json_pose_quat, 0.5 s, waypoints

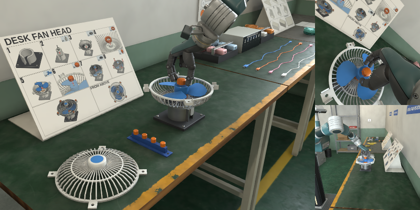R 519 23 138, 0 -1 -100, 100 -10 0, 39, tips 15 20 125, 23 74 125, 6 74 125, -10 41 64, -22 39 58. Base. Camera -6 750 478, 58 -69 -43, -76 -65 2
{"arm": {"position": [0.519, 0.023, 0.138], "rotation": [0.003, 0.740, 0.672, -0.003], "gripper": 0.039, "thumb": [0.015, 0.020, 0.125], "index": [0.023, 0.074, 0.125], "middle": [0.006, 0.074, 0.125], "ring": [-0.010, 0.041, 0.064], "little": [-0.022, 0.039, 0.058]}, "base": [0.000, 0.000, 0.000]}

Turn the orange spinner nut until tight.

{"arm": {"position": [0.518, 0.021, 0.137], "rotation": [0.002, 0.384, 0.923, -0.004], "gripper": 0.038, "middle": [0.006, 0.074, 0.126], "ring": [-0.010, 0.040, 0.066], "little": [-0.021, 0.039, 0.059]}}
